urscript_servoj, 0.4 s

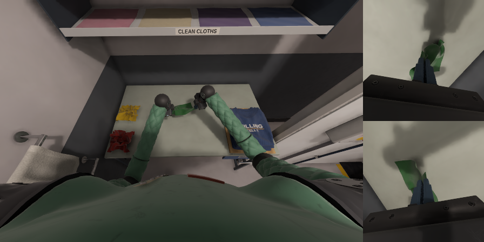R joints 19 24 -32 107 34 -90 -71, 707 -112 930, 21 23 -95, -92 -29 -27, 3. L joints 6 6 -19 114 8 -96 -64, 660 80 933, 32 -14 -94, 95 8 31, 3. Torso joints 920. Base. Head 0 58. Camera 131 -2 1664, 52 0 -85, 0 -100 0
servoj([0.3287, 0.4112, -0.5603, 1.8638, 0.5931, -1.5777, -1.2311]) # right
rq_move(248) # right
servoj([0.0988, 0.0967, -0.3398, 1.9904, 0.1413, -1.6834, -1.1217]) # left
rq_move(249) # left
set_torso([0.920])
set_base([0.000, 0.000, 0.0000])
set_head([-0.0016, 1.0127])

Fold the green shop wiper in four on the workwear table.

servoj([0.2541, 0.4303, -0.5054, 2.0754, 0.4933, -1.6107, -1.0763]) # right
rq_move(241) # right
servoj([0.0984, 0.1057, -0.3555, 2.1218, 0.1143, -1.7263, -1.1354]) # left
rq_move(255) # left
set_head([-0.0027, 1.0104])
